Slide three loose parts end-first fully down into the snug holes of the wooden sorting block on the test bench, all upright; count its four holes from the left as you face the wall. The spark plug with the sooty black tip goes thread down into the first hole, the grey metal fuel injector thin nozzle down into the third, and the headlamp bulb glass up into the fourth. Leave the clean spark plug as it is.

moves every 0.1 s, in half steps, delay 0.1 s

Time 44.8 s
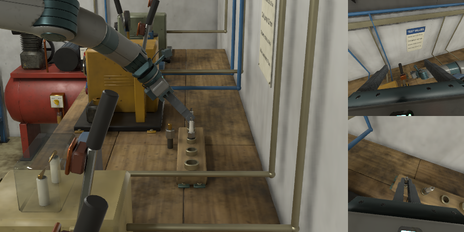C521 R513636606564576514521500402012e431545533 L453515640582550472473492404128e373519730

R497502497500500500540
R497502497500500500540
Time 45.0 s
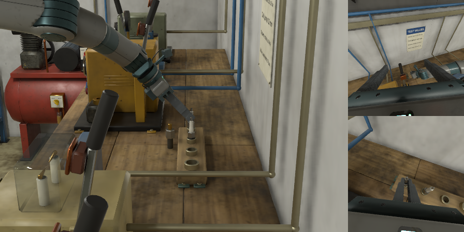C521 R513636606564576514521500402014e431545532 L453515640582550472473492404128e373519730

R499500499500500500527
hold
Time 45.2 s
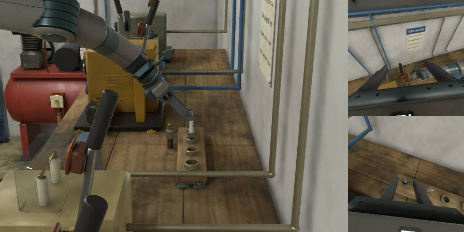C521 R513637606564576514521500402052e431545532 L454515640582550472473492404128e373519730

hold
hold
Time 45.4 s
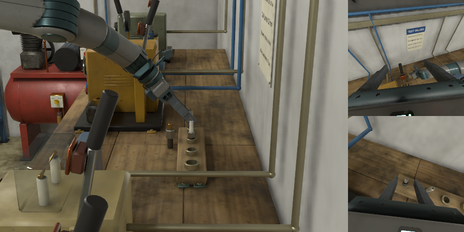C521 R513637606564576514521500402056e431545533 L454515640582550472473492404128e373519730

R496494496
R493480496
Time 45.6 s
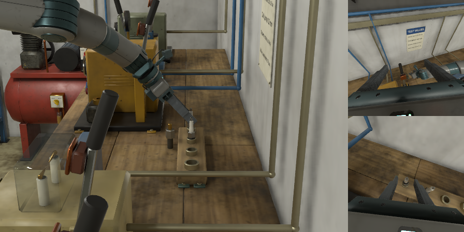C521 R513637606564576513521500402056e431545533 L453515640582550472472492404128e373519730

R487458494
R475426491500498503500
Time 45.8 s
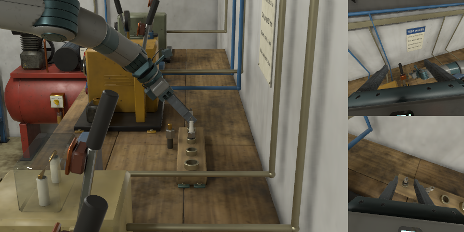C521 R513636606564576513521500402056e431545532 L454515640582550472472492404128e373519730

R465404485497494506500
R453398471495484512500
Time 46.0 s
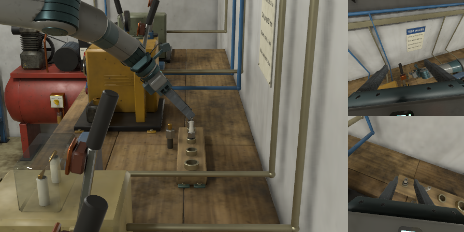C521 R511630606563576514521500402056e432541530 L454515640582550472472492404128e373519730

R441410458491474519500
R431440443488468525500
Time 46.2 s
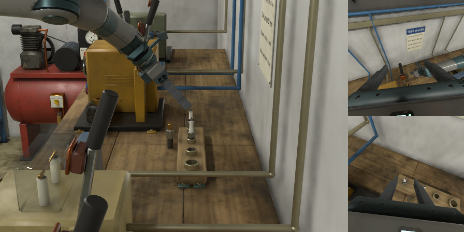C521 R507622604561578515525499403056e434534525 L454515640582550472472492404128e373519730

R427474434486462528500e504438420 Le501502499
R430518434487460529500
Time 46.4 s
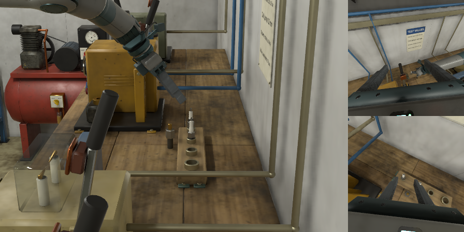C521 R502617599554582518534498406056e435527518 L453515640582550472472492404128e373519730

R440552441487458529500
R454572456491464525500
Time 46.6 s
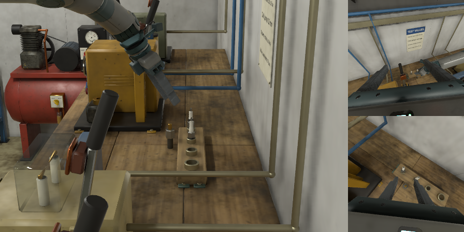C521 R497619594545587520545497411056e435523512 L453515640582550472472492404128e373519730

R469572472494472519500
R481552485498482511500
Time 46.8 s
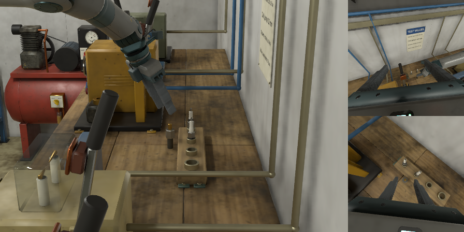C521 R494625591537590522554498416056e435525508 L454515640582550472472492404128e373519730

hold
hold
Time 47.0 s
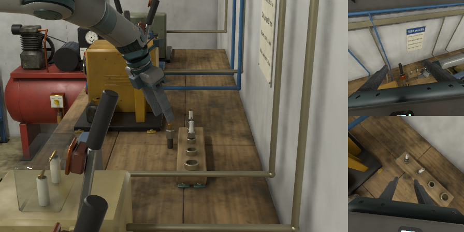C521 R493629590534591523557499418056e435528507 L454515640582550472473492404128e373519730

hold
hold
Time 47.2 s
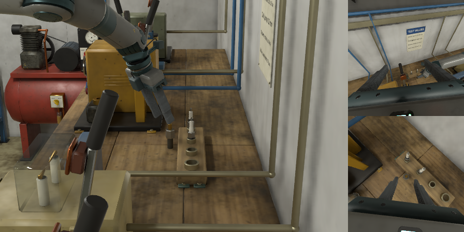C521 R492630590532592523559500419056e435529507 L454515640582550472473492404128e373519730

hold
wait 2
R499498499
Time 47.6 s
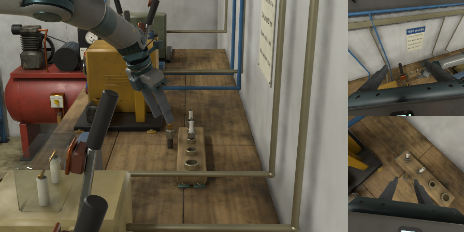C521 R492630590532592523559500419056e435529506 L454515640582550472473492404128e373519730

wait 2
R506520503499498501500
R512542508499496501500
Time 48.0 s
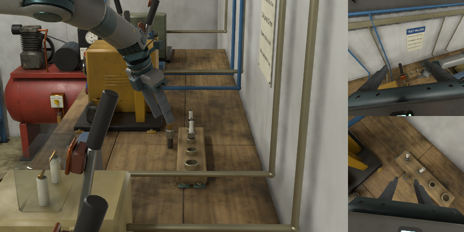C521 R492630590532592523559500419056e435529507 L454515640582550472472492404128e373519730

R519568515499494501500
R524580519
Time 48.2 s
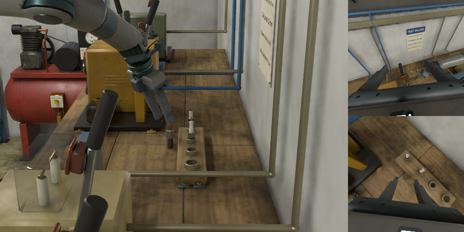C521 R493632590532592523559500419056e435532508 L453515640582550472473492404128e373519730

R522572517501496499500e491568549
R516554512501498499500
